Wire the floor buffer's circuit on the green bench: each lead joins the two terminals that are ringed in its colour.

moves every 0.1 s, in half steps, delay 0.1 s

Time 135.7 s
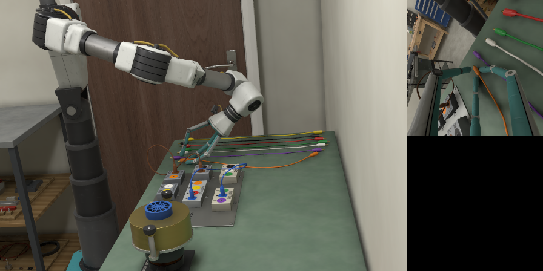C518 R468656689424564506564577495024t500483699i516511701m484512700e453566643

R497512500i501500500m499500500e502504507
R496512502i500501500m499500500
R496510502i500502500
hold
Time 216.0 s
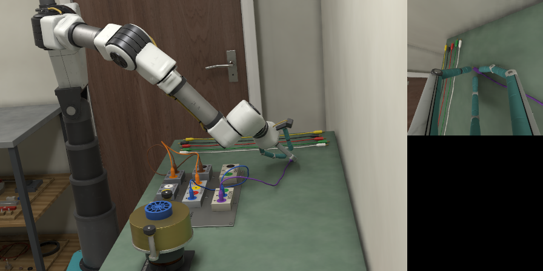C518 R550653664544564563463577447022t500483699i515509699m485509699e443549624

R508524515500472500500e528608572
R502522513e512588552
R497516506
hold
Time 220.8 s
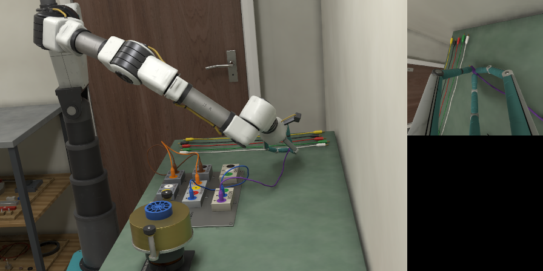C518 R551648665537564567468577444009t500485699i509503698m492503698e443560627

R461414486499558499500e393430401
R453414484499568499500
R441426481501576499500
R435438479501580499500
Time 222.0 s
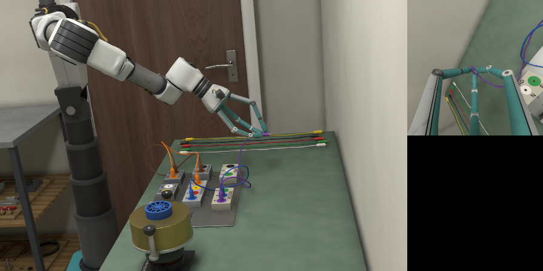C518 R527627645570569484433572517009t500485699i509503698m492503698e412539603

R452496469509586522500e552520526
R453496468514584521500e555506529
R455492466515584519500e551494528
R456492465518584516500e538488521
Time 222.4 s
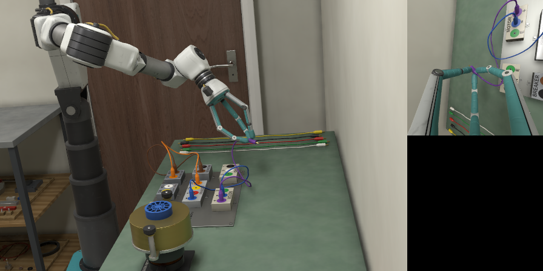C518 R517628638547579459442562553009t500485699i509503698m492503698e420543607

R456492465522584515500
R457492461525584515500
R456492459527584512500
R453494457530582509500
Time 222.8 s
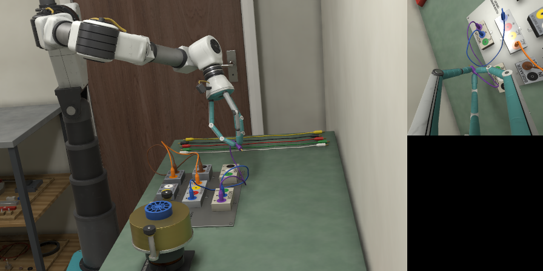C518 R508628631518587454470549582009t500485699i509503698m492503698e425541609

R451494455531582504500
R447494454533580500500
R446494453534580496500
R444494451532580492500
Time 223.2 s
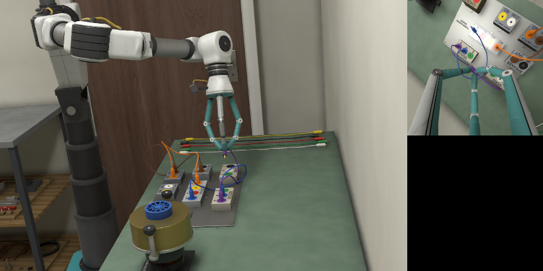C518 R499628624497595469512532594009t500485699i509503698m492503698e421540607

R441494449533578487500
R438494449532578483500
R434496447532576477500
R430496446530574473500
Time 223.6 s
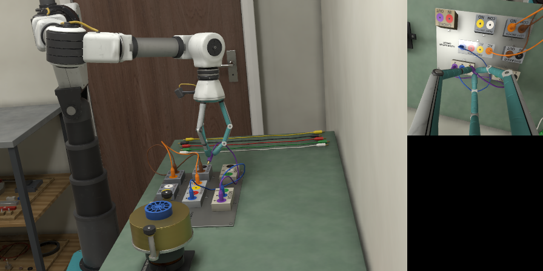C518 R489628617494599490555511582009t500485699i509503698m492503698e407541601

R424496446528570469500
R420496445527568465500
R413496441525560461500
R404498436524548457500
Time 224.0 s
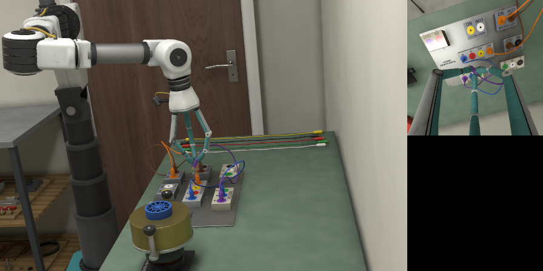C518 R478628608512599506584487553009t500485699i509503698m492503698e382541595

R394500426524532454500
R385500421522516450500
R381506417522506450500
R382516416519500453500e344568566
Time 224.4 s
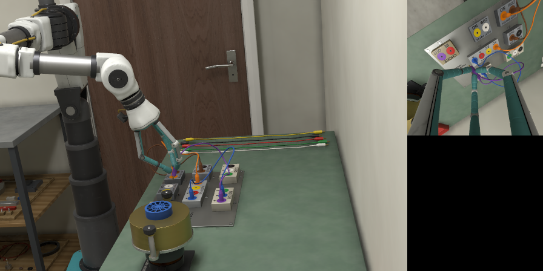C518 R463628596539591515584458534009t500485699i509503698m492503698e349539598

R402536429515500460500
R432560453512498470500
R462568476506498481500
R484560491
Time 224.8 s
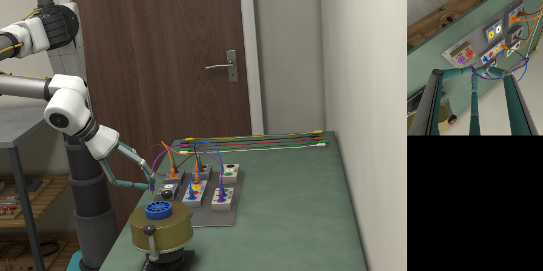C518 R448634585559578523572437529009t500485699i509503698m492503698e327549608

R496538499
hold
hold
hold
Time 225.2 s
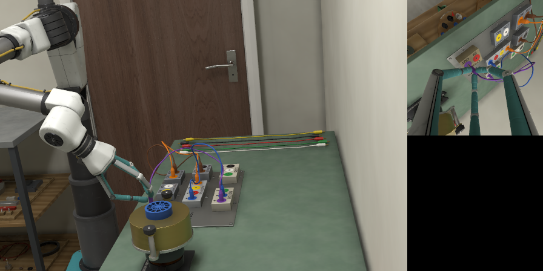C518 R447640584560576523570435529009t500485699i509503698m492503698e326552609

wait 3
R501498501
R504498501
hold
hold
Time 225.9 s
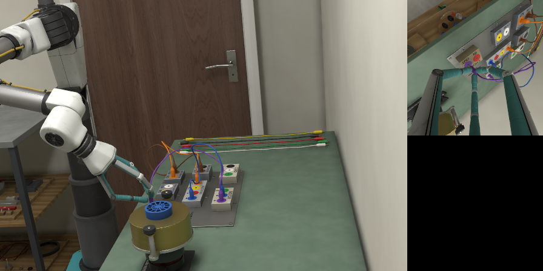C518 R448640584560576523571435529009t500485699i509503698m492503698e327552608

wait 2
R501502501
R506506500501500501500
R506508500
R507508501
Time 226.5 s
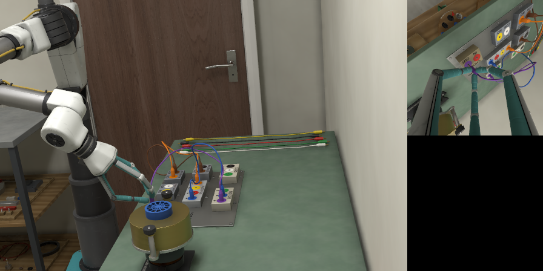C518 R448641583560576523571436529009t500485699i509503698m492503698e327552608

R506506503
R503504503
R501504501
R500506503
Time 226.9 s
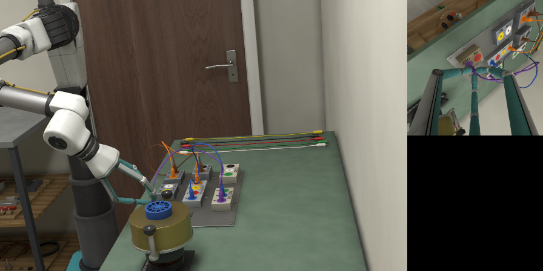C518 R449642583560577524571436529009t500485699i509503698m492503698e329553607

R500506503
R497506503
hold
hold
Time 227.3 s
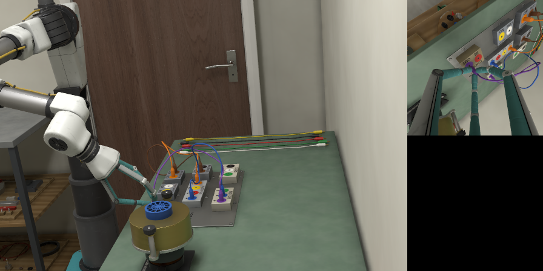C518 R449643583560576524571435529010t500485699i509504698m492503698e329553607

hold
R503502503
R504502504
R504502501
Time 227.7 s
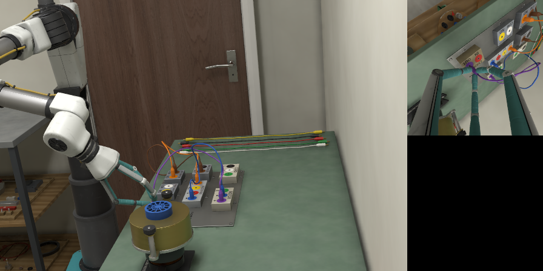C518 R449643583560576524571435529010t500485699i509504698m492504698e329553607

R500502497
R496502496
R491502498
R492504503501494501500
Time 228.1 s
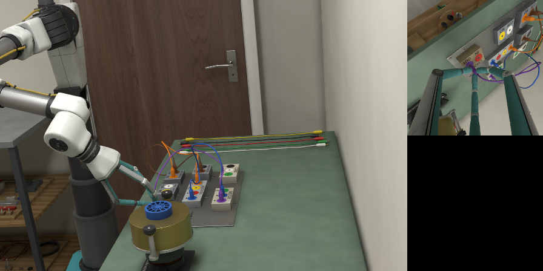C518 R449643583560576524571435529010t500485699i509504698m492503698e330553607

R495504506501486501500
R500504506501478501500
R506504505499480501500
R506504505499496501500
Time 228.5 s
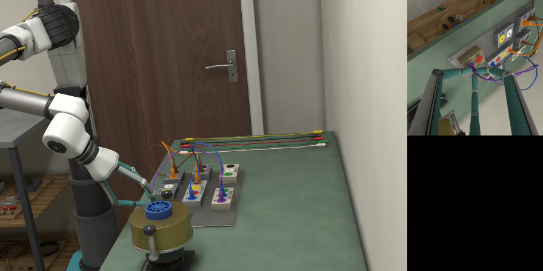C518 R448644583558576528569435532010t500485699i509505698m492504698e331554606

R502506504499518501500e490500505
R495506506500534500500
R492508506500540500500
R495506506500520500500
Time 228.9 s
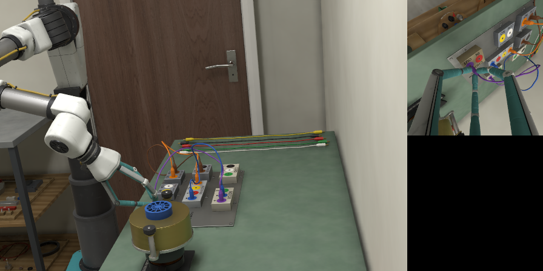C518 R449644583559577525571436530010t500485699i509505698m492504698e330554607

R497504503500496500500
R501502501500484500500
R503500500501486501500
hold
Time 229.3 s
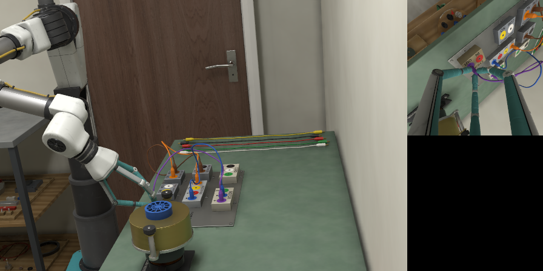C518 R449644583561576522572435526010t500485699i509505698m492504698e328553607

hold
hold
hold
R502494504492500517500t500502500i503501501m497503501
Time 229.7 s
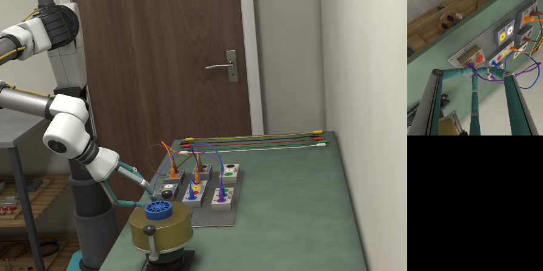C518 R449644583560576524571435528010t500485699i509505698m492504698e329553607

R506490505486500533500i504502501m496503501
R513486509479498552500i504502501m496503501e572438460
R519484512475498559500i502501501m498502501
R525484512473500565500i500500501m500500501
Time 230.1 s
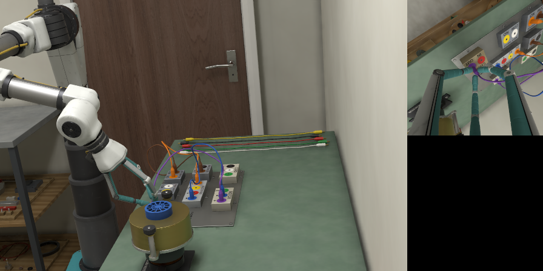C518 R448644583544588518582453533015t500487699i512507699m488507699e335546604

R525488512473502565500i499499500
R523490510475502559500m501499500
R519492509479500549500
R512494508486500530500
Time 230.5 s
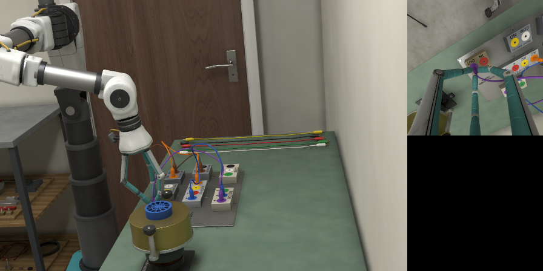C518 R450643584510599504592489537014t500487699i512506700m488507700e354541597

hold
hold
hold
hold
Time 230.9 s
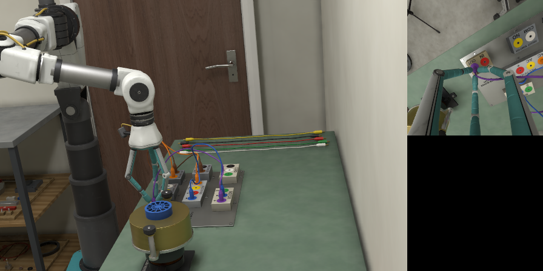C518 R451643584500600500593500537014t500487699i512506700m488507700e363541595

hold
hold
R496496502
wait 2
R497498503
R497498503
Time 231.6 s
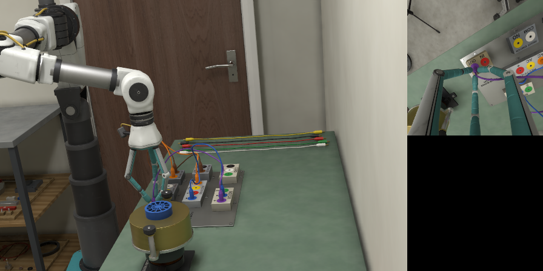C518 R450643584500600500593500537014t500487699i512506700m488507700e363541595

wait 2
Rt500502500i497499500m503498499
Rt500504500i495498500m505497499
Rt500504500m505497500
Rt500504500i495497500m504498500
Rt500501500i498499499m501500500
Rt500505498i492495496m507496496
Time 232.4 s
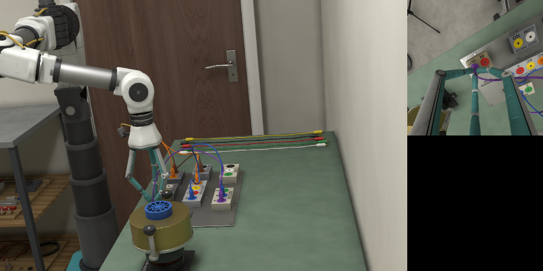C518 R450643584500600500593500537006t500490700i509505700m492504700e362541596

Rt500510496i485491493m514492494
Rt500513495i482489492m517490492
hold
R497498503
R497500503t500512495
hold
